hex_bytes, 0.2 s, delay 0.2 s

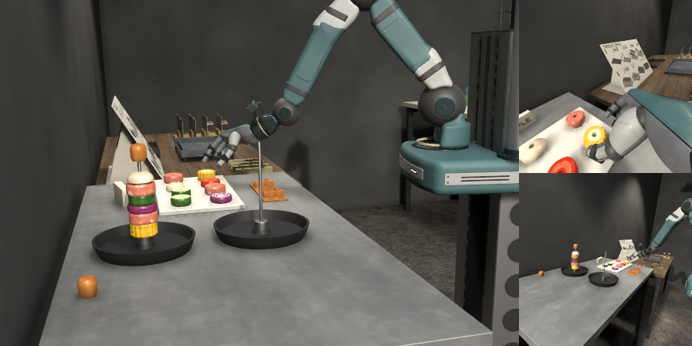R -133 290 1502, -61 66 -44, -58 0 81, 39, tips 15 10 124, 15 83 125, 6 44 74. Base. Camera 1200, -1 21 98, 100 3 0

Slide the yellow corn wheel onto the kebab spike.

7A280688D8028087F4985800800800800800800800800800800800800
